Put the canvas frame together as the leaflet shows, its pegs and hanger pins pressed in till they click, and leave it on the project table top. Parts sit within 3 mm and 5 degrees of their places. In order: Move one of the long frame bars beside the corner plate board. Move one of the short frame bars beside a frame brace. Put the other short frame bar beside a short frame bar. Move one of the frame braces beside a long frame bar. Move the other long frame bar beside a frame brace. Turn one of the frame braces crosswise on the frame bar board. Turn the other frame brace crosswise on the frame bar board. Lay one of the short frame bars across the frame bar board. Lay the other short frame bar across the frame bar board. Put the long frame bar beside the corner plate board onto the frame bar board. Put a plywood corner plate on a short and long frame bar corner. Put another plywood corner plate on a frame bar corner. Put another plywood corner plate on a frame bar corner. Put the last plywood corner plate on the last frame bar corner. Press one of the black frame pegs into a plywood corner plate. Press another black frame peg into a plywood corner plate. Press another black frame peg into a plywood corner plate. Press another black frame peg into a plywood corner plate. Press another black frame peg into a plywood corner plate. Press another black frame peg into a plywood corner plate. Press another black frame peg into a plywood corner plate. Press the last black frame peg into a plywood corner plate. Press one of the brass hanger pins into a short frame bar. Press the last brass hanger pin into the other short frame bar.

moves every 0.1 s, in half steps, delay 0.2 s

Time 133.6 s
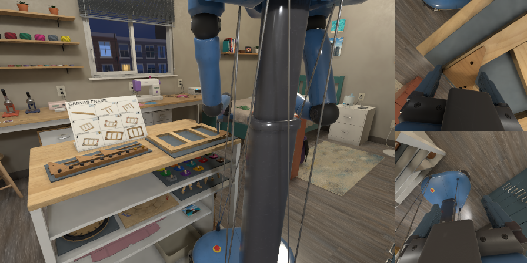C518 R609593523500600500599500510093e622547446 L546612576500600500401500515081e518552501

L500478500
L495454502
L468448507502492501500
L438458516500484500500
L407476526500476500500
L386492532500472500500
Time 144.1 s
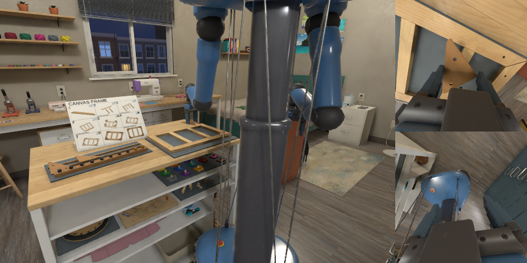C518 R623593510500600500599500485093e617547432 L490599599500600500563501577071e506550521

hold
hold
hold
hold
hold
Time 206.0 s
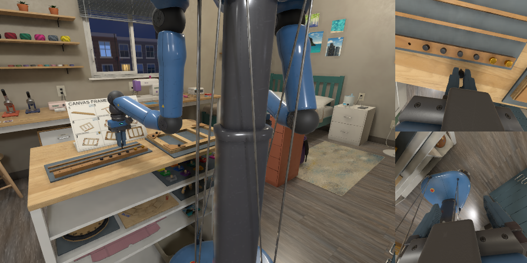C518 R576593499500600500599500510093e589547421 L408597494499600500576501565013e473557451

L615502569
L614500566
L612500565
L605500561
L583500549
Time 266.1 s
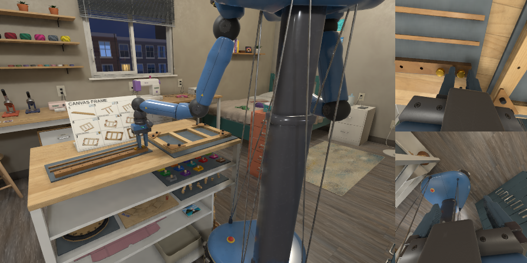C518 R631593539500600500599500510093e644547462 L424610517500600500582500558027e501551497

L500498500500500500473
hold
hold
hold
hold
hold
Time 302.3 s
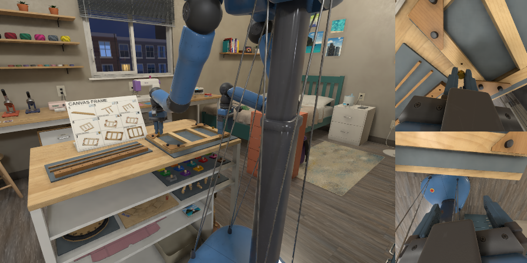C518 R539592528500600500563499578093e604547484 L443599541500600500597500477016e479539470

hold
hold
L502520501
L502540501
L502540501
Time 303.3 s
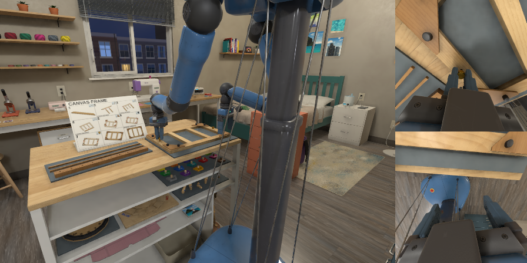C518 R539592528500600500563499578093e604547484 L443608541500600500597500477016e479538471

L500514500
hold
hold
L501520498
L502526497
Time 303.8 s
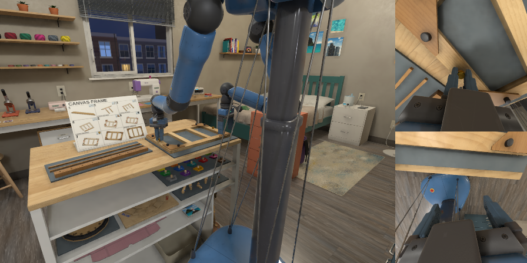C518 R539592528500600501563499578093e604547484 L443609542499600500597501478016e478538471

L501532494
L502538492
L502534492
L503520495
L501508498
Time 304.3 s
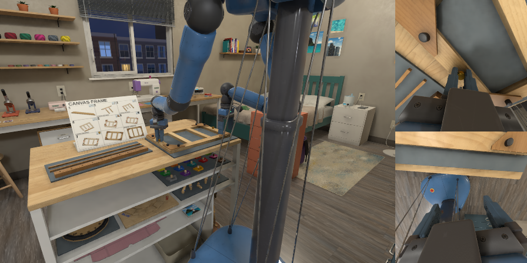C518 R539592528500600501563499578093e604547484 L443612541499600501597501477017e479538471

L500496500
L503492504
L505492507
L506494506
L503494502500500500511
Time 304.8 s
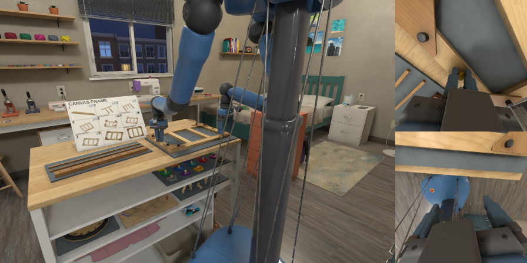C518 R538593528500600500563499578093e604548484 L443611542500600500597500478016e479538471

hold
hold
hold
hold
hold
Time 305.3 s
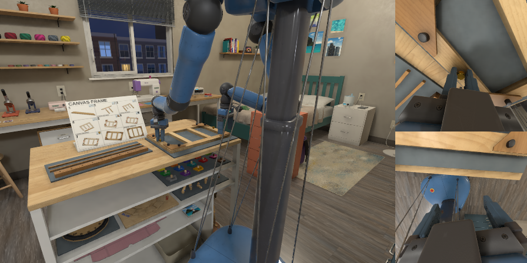C518 R539592528500600501563499578093e604547484 L444611542500600500597500478020e479538472

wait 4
L501500498
hold
hold
hold
L501476498
L505450498503500499473
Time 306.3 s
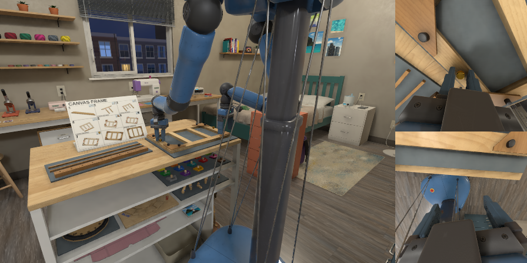C518 R539592528500600500563499578093e604547484 L444611542500600500597500477027e479538471

L529438493505494498500
L557436484511488497500
L584434473517484498500
L603434468520480497500
L610436468523476497500
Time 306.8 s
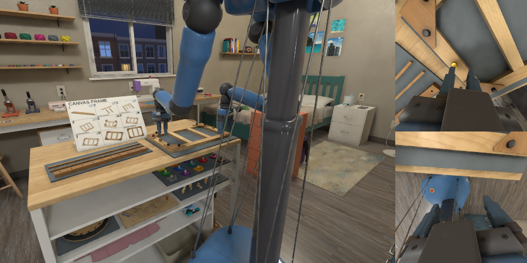C518 R539593528500600500563500578093e604547484 L450598541501600505598500482027e483543465

L610436468523476497500
L606438470522478498500
L598442472521480500500
L576454478516484500500
L552470485510490499500
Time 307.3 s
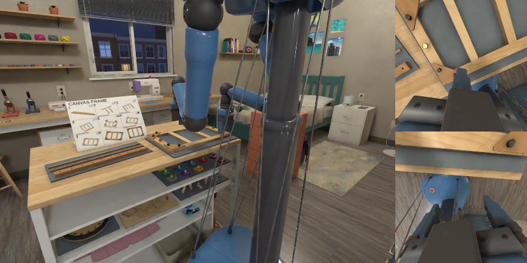C518 R539592528500600500563499578093e604547484 L479580532498597526600501503000e498553445

L525486491505494498500
hold
hold
hold
hold
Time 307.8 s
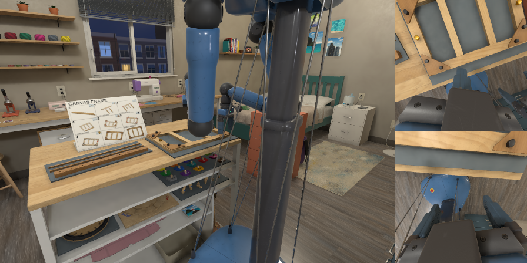C518 R539592528500600500563499578093e604547484 L491573528496594534599500512000e501555438

hold
L495506476497494498540
L490512448494486499540
L482520414489476499540
L476528388486468497540
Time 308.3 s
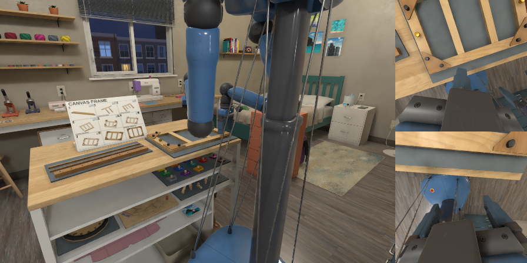C518 R539592528500600500563500578093e604547484 L490573526496594533599500513000e501555436

L475532376487466495540
L475532373485466494540
L475530373485464494540
L476530374485464494536
L476532374484464491500
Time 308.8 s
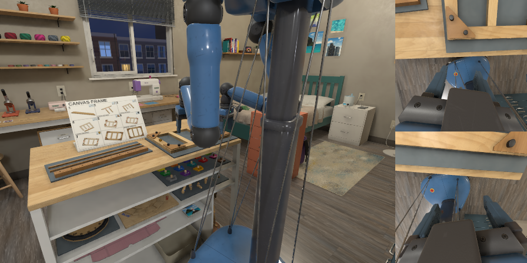C518 R539592528500600500563499578093e604547484 L483581493492598518590499544065e505556414

L476532374485464489500
L479530378487466490500
L480528388489468491500
L484522413491476492500
L490514444493484496500
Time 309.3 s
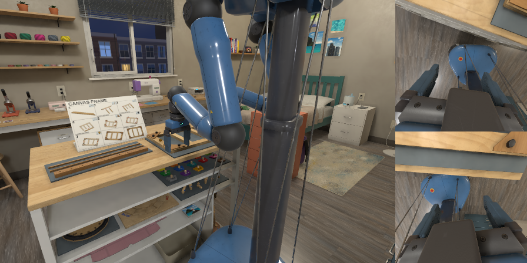C518 R539592528500600500563499578093e604547484 L477590459497600504570499571094e521550394

L495508472
hold
L498500499500500500500
hold
hold
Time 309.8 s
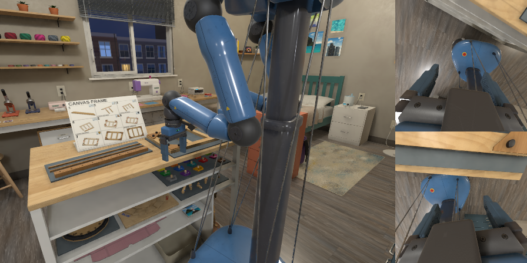C518 R539592528500600500563499578093e604547484 L475593448500600500563500578094e533547395

hold
hold
hold
hold
hold
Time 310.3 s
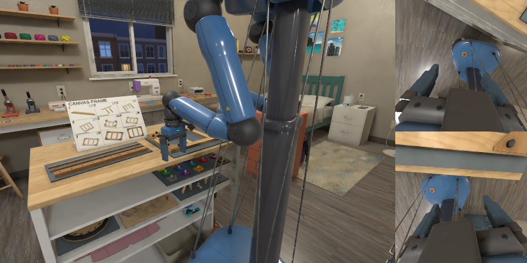C518 R539592528500600500563499578093e604547484 L475593448500600500563500578094e533547395

hold
hold
hold
hold
hold
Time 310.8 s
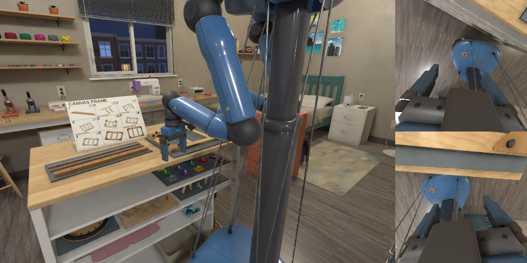C518 R539592528500600501563499578093e604547484 L475593448500600500563500578094e533547395

done
